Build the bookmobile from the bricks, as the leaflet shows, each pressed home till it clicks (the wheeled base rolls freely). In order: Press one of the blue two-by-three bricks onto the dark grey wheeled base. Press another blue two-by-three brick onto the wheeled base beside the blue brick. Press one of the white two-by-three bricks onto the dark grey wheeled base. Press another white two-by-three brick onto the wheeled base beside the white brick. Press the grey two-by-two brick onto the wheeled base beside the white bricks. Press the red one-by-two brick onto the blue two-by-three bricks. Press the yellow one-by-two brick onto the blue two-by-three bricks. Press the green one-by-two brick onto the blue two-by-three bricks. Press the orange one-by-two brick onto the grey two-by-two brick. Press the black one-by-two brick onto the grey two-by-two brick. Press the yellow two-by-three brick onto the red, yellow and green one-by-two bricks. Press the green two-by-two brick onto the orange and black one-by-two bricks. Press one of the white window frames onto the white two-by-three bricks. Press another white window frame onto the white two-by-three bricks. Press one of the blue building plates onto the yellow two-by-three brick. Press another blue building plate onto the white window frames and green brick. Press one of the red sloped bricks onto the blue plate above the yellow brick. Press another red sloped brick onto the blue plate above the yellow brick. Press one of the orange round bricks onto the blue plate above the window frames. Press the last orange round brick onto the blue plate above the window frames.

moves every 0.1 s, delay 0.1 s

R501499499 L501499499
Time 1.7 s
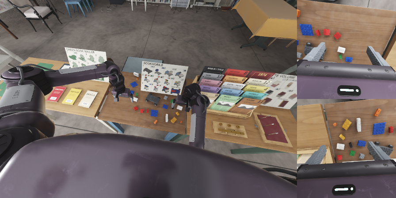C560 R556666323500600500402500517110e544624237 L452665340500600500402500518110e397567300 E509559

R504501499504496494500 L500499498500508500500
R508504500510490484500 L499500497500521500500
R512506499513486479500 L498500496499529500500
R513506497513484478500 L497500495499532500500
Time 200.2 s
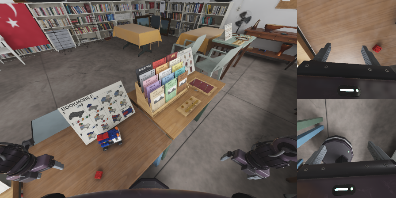C546 R609659272500600499577500436110e625547213 L382646268500600500593500536080e372551201 E500546

hold
hold
hold
hold
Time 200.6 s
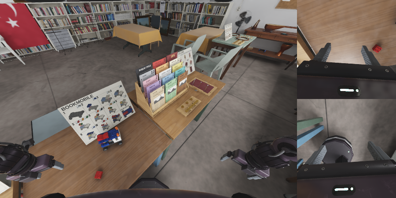C546 R609659272500600499577500436110e625547213 L382646268500600500593500536080e372551201 E500546

done
